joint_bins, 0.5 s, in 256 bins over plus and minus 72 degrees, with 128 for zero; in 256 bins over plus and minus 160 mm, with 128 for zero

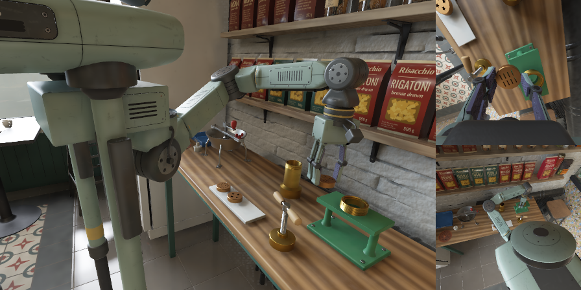R joints -19 113 76 108 63 96 33, 557 -283 178, -1 1 -100, 81 -59 -1, 49. Torso joints 607. Base. Camera -16 -515 451, 63 70 -34, 75 -66 2

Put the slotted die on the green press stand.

147 125 140 108 135 126 132 79 128 128 128 128
